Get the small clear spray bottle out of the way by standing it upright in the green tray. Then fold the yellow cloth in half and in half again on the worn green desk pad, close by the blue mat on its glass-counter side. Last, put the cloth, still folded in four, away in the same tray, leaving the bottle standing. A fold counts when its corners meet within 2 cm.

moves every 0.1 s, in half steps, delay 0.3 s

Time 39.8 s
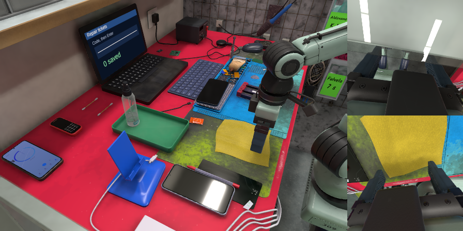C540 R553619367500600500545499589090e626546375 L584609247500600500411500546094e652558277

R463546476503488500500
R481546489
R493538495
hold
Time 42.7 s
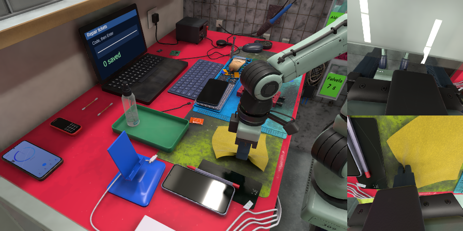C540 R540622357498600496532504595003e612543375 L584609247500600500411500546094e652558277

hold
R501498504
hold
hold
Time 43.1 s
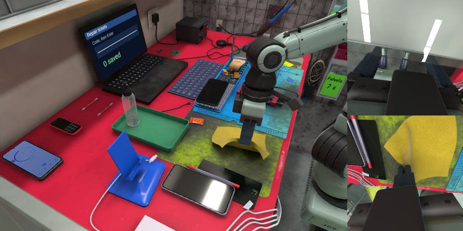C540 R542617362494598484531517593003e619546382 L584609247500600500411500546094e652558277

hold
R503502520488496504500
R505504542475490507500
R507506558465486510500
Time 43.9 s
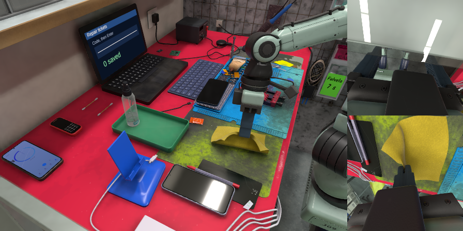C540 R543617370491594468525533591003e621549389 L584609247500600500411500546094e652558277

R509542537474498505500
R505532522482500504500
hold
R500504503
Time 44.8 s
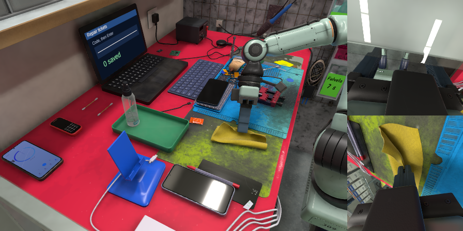C540 R545626381487582444518557580003e626562408 L584609247500600500411500546094e652558277

hold
hold
R501498502
R503476513506500498500
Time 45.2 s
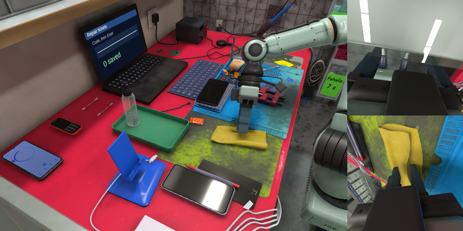C540 R545626381487582444518557580024e626562408 L584609247500600500411500546094e652558277

R505452526513498497500e505486481
R506444523522480503500
R505454509526456507500
R502468496527434512500
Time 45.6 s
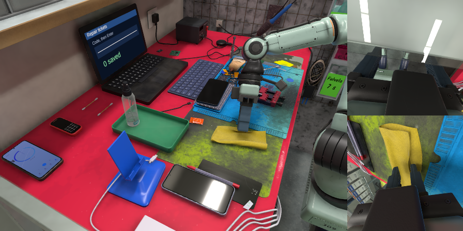C540 R545623382488583446518556581024e626562407 L584609247500600500411500546094e652558277

R501480489527422515500
R499484486526418517500
R498486481526416517500
R494484479526416517500
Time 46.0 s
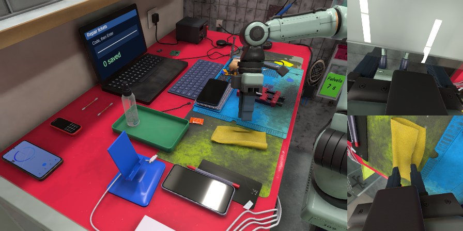C540 R546615384499591460485540590024e622560406 L584609247500600500411500546094e652558277

R494484479526416517500
R494484479526416517500e464508516
R494484479526416517500e464508516
R491482479526416517500e464508513
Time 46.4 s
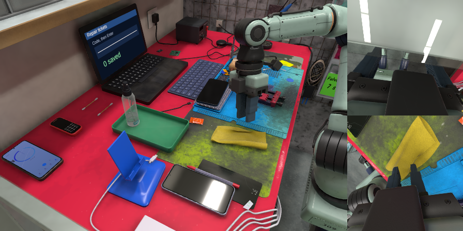C540 R545612380505597477436521574024e616560409 L584609247500600500411500546094e652558277

R489482480525420516500e467506510
R492488486519444511500
R497494492509472505500
hold
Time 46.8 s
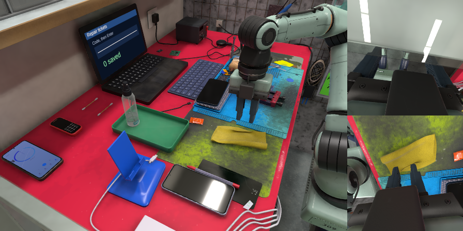C540 R544609377503600494408505539024e611561411 L584609247500600500411500546094e652558277

hold
hold
R504522502500504500491
R507544505500508500500
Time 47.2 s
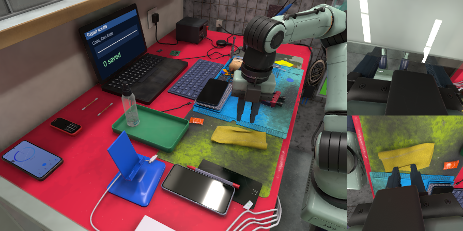C540 R544608376500600500402500522024e608562412 L584609247500600500411500546094e652558277

R509562505500512500500
R511568507500512500500
R512566516500510500500
R512562528
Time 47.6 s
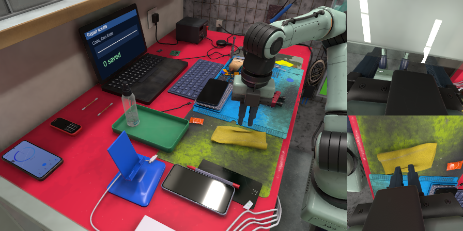C540 R544615376500600500403500525015e609563413 L584609247500600500411500546094e652558277

R513552536
R512542534
R507526522
hold
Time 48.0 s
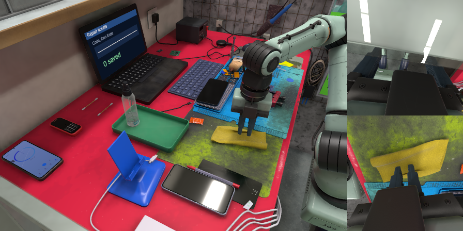C540 R546625379500600500405500530015e612564414 L584609247500600500411500546094e652558277

hold
R501504502500502500500
hold
hold
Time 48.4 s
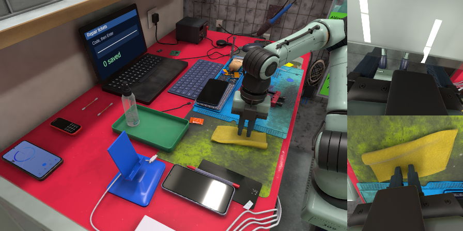C540 R548629383500600500405500530015e615567416 L584609247500600500411500546094e652558277

R502478499e501502502
R508458494
R525456477501500504500
R547470460502500506500
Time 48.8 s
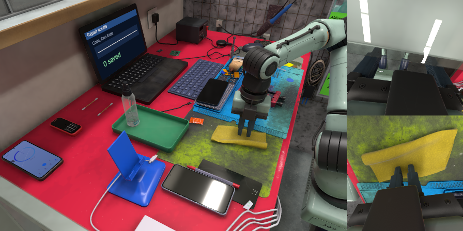C540 R548628383500600500405500531015e615567416 L584609247500600500411500546094e652558277

R560486450502500506500
R557494453501502504500
R538498467
hold
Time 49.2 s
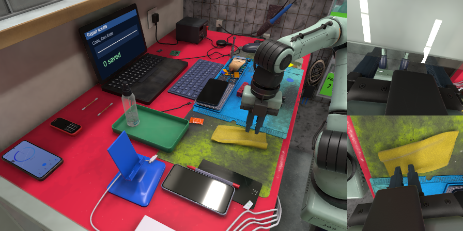C540 R554622377497600501405496530015e621566414 L584609247500600500411500546094e652558277

R505500496500500500500
hold
hold
R499520498500500500516
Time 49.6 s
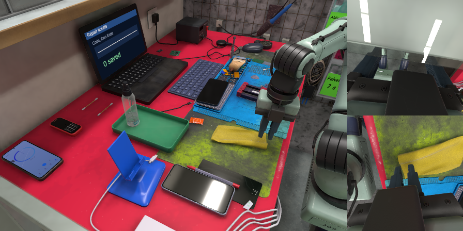C540 R559622373495600501405495531015e625566413 L584609247500600500411500546094e652558277

R499540498
R502546499
R502536499
R500520500
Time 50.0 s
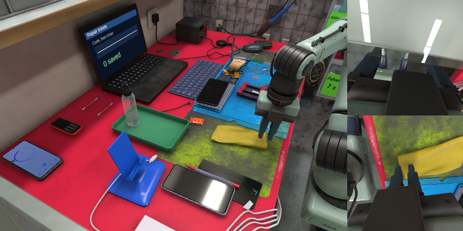C540 R559625373495600502405495531015e624567413 L584609247500600500411500546094e652558277

R500510500
hold
hold
hold
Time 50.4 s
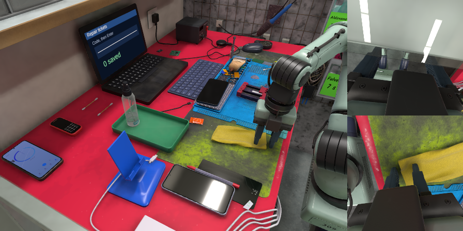C540 R559629373495600502405495531031e624567414 L584609247500600500411500546094e652558277

hold
R500504500500500500495
hold
R498504501500500500495
hold
R500504500499500498495
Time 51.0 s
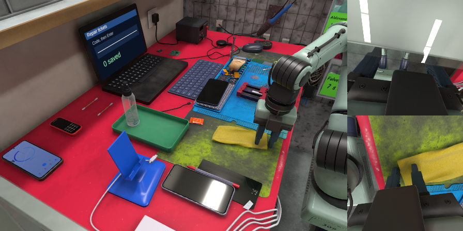C540 R559629373495600502405495531026e624567414 L584609247500600500411500546094e652558277

hold
R500504500500500500495
hold
R500504500500498500496
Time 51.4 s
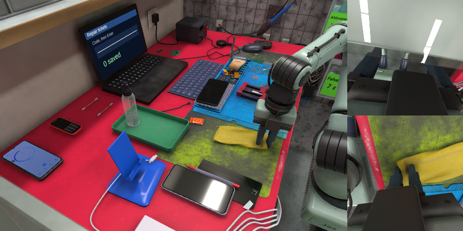C540 R559629373495600501405495531017e624567414 L584609247500600500411500546094e652558277

hold
R501506502499500498497
hold
R500506500502500499497
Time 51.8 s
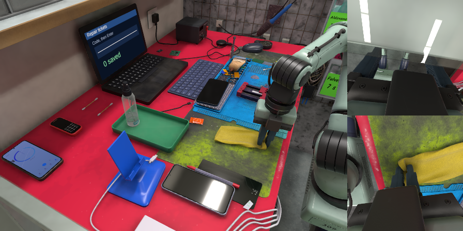C540 R559629373495600501405495531010e624567414 L584609247500600500411500546094e652558277

hold
hold
hold
R500484500499500496497
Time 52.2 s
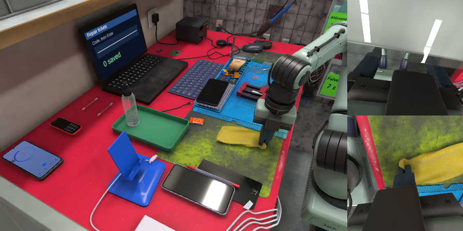C540 R559629373495600501405495531003e624567414 L584609247500600500411500546094e652558277

R497462502497500490500
R484450505495500484500
R469450509493500478505
R459456512492500473500e423480497
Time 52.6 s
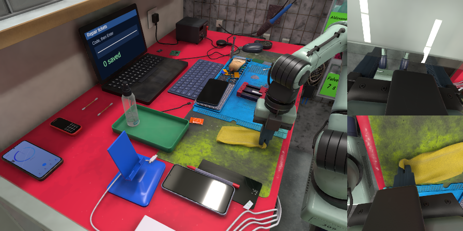C540 R559628373496600502405496531003e624567414 L584609247500600500411500546094e652558277

R457462514492500473500
R470476511495500481500
R487490506498500491500
hold
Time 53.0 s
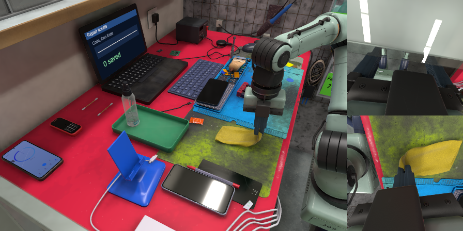C540 R554619375510599496406511531003e615564413 L584609247500600500411500546094e652558277

hold
hold
hold
hold
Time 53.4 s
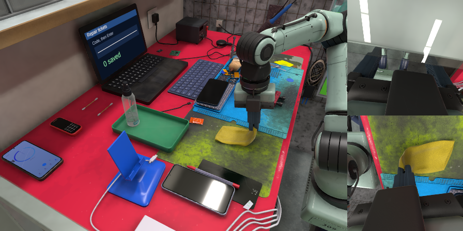C540 R551617376516599495406517531003e608562412 L584609247500600500411500546094e652558277

R479502506496500488500
R459504512493500478500
R441506516490498467500
R440508517490498465500
R441516516490498465500
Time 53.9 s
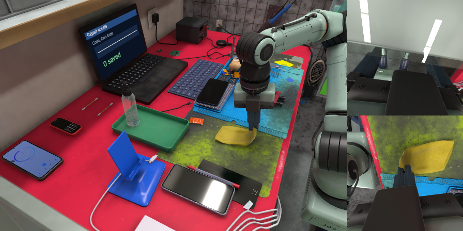C540 R549617376520598493407521530003e603562412 L584609247500600500411500546094e652558277

R447524517491500466500
R454534513491500469500
R463538511493500472500
R475530507495500481500
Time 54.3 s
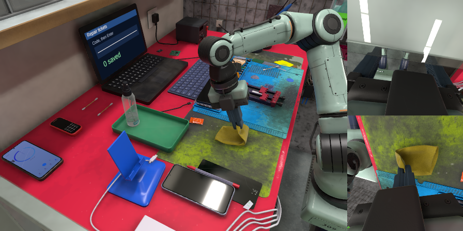C540 R539619380541590487414543527003e584562409 L584609247500600500411500546094e652558277

hold
R498504501
hold
hold
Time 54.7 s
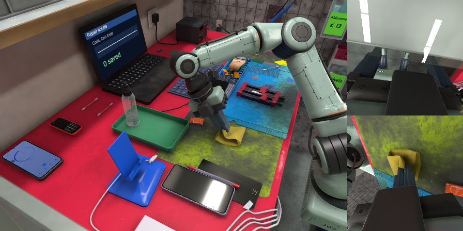C540 R533624381554583483421556525003e573566408 L584609247500600500411500546094e652558277

hold
R500500500500500500517
hold
hold
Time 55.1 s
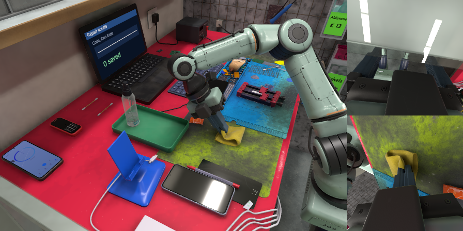C540 R532625382554582483422557525003e573567408 L584609247500600500411500546094e652558277

hold
R491488502501500504500
R477466506503500510500
R477450506507500522500
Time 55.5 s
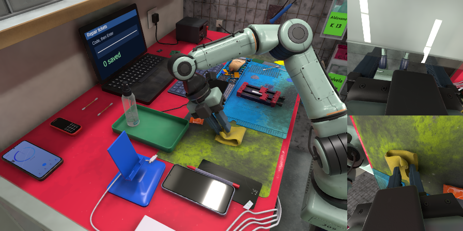C540 R532625382554582483422557525020e573567408 L584609247500600500411500546094e652558277

R490448500510500535500
R511456491514500547500e588466505
R529464485517500553500
R538468480517500558500
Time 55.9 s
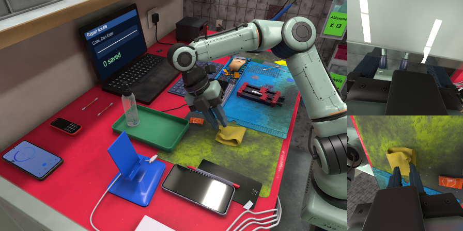C540 R529618382544589486416546527020e577563406 L584609247500600500411500546094e652558277

R544468478517500558500
R536474481513500546500
R523484490508500527500
hold
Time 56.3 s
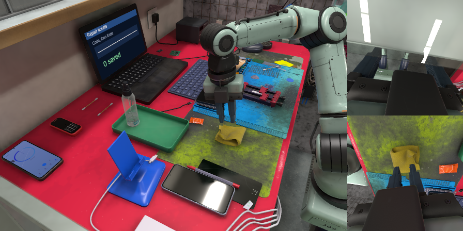C540 R535611379511599497405511530020e598559408 L584609247500600500411500546094e652558277

R500500500
hold
hold
R502528506499498498516
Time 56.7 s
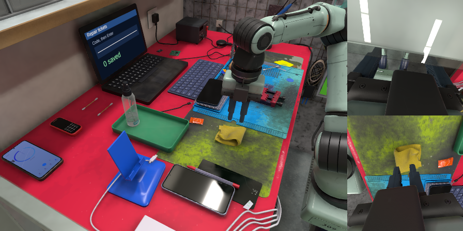C540 R538609378499600501405499530020e606559409 L584609247500600500411500546094e652558277

R506556511
R507582512
R506586511
R503574508e498514517
R502554503e496512514
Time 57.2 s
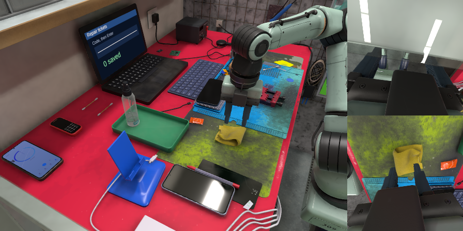C540 R538616379500600500405500530036e606560410 L584609247500600500411500546094e652558277

R501530502
hold
R500504500
hold
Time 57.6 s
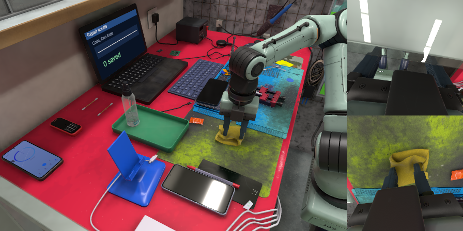C540 R539628380500600500404500530036e606563413 L584609247500600500411500546094e652558277

hold
R500504500500502500495
hold
R500504500500500500495
hold
R501504502500500500495
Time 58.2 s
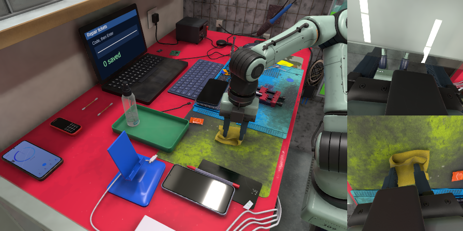C540 R539628380499600500405499530031e606563413 L584609247500600500411500546094e652558277

hold
R501504502500500500495
hold
R500504500500500497495
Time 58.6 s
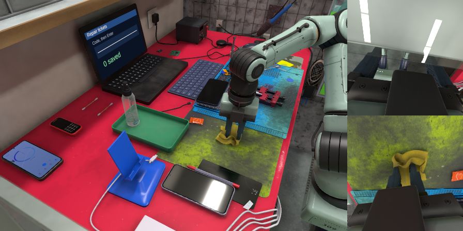C540 R539628380499600500405499530022e606563413 L584609247500600500411500546094e652558277

hold
R500504500502500499496
R502504499500500500500
R502504499500500500497
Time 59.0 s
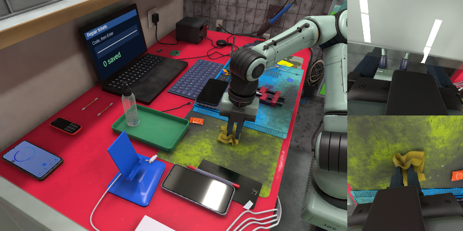C540 R539628380499600500405499530013e606563413 L584609247500600500411500546094e652558277

hold
hold
hold
R501482502500500500497
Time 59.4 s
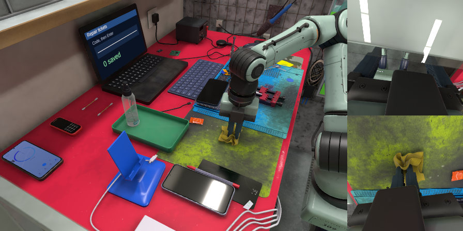C540 R539628380499600500405499530009e606563413 L584609247500600500411500546094e652558277

R501460502500500500505
R500438500500500500505
R502434499
R502452499
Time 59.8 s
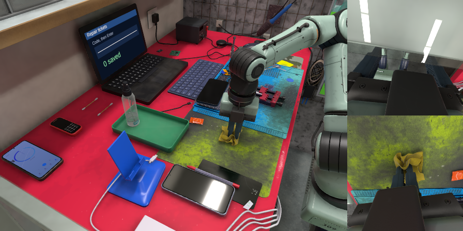C540 R539627380499600500405499530008e607562413 L584609247500600500411500546094e652558277

R500476500
hold
hold
hold
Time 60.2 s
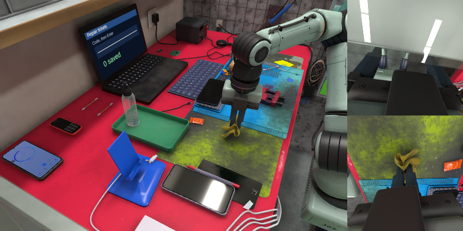C540 R539617380499600500405499530008e608561411 L584609247500600500411500546094e652558277

hold
hold
R471492502
R440482504
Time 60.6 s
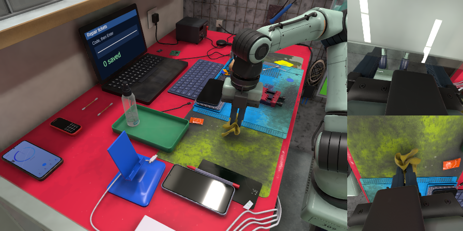C540 R539616380500600500405499530008e607561411 L584609247500600500411500546094e652558277

R405476506
R388476507e404488472
R379482509500506500500e397492467
R377490508501512502500e395496458
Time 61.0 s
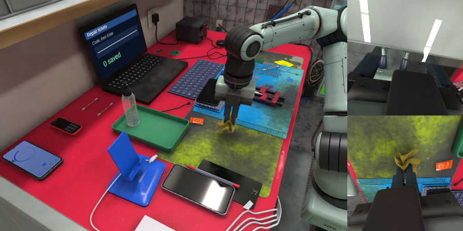C540 R533614381500600500405500530008e604560410 L584609247500600500411500546094e652558277

R375496510501516502500e395500451
R374498508501516502500e392508448
R372500509500518503500e389520447
R379506509500518503500e393532455
